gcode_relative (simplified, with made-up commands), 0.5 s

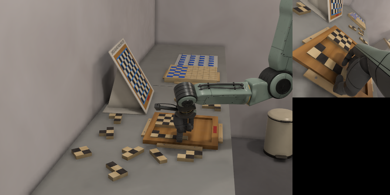R 399 221 18, 1 -1 -100, 52 -86 1, 19, tips 22 29 129, 23 83 130, 8 52 89, -13 48 80. Base. Camera -345 1291 660, 61 -71 -34, -76 -65 0

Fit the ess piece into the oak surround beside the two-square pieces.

G91 G1 X8.8 Y-20.4 Z27.6 A0.0 B0.0 C3.4 S19.3
